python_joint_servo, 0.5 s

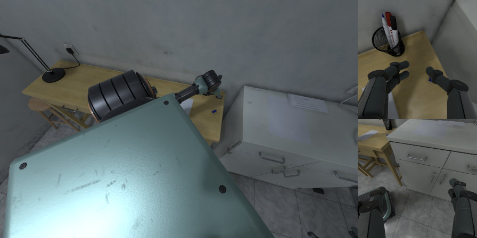R joints -2 46 89 96 -67 13, 497 -328 147, 37 70 -61, 90 -44 4, 126, tips 0 -75 146, 12 74 147, -12 74 147. L joints 4 28 103 15 -79 115, 541 418 123, 46 20 -86, 34 -94 -4, 34, tips 0 26 145, 12 -25 147, -12 -25 146. Torso joints 746. Camera 86 58 741, 25 44 -86, 87 -50 0
right.servo_j([-0.026, 0.801, 1.561, 1.670, -1.174, 0.233])
right.gripper.move(0.126)
right.move_thumb(0.000, -0.075, 0.146)
right.move_index(0.012, 0.074, 0.147)
right.move_middle(-0.012, 0.074, 0.147)
left.servo_j([0.074, 0.497, 1.798, 0.255, -1.382, 2.004])
left.gripper.move(0.034)
left.move_thumb(0.000, 0.026, 0.145)
left.move_index(0.012, -0.025, 0.147)
left.move_middle(-0.012, -0.025, 0.146)
torso.move(0.746)

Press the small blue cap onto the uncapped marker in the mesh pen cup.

right.servo_j([-0.028, 0.802, 1.562, 1.672, -1.173, 0.232])
left.servo_j([0.294, 0.346, 1.541, 0.278, -1.653, 1.770])
left.move_middle(-0.012, -0.024, 0.147)
